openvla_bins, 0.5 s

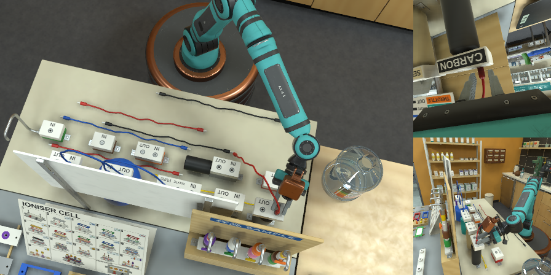R 238 236 1522, -37 92 10, 92 38 -8, 27. Base. Camera 2494, 5 -33 -94

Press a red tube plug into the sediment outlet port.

118 59 170 180 135 147 63 128 128 128
